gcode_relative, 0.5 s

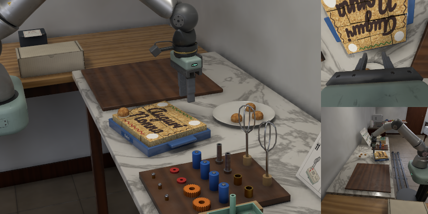R 577 -258 893, 1 1 -100, -9 100 1, 43. Base. Camera 112 -1574 1441, 26 89 -38, 95 -30 -5

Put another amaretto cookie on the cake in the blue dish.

G91 G1 X104.0 Y-28.8 Z-12.6 A-0.1 B-1.2 C9.4 S42.8
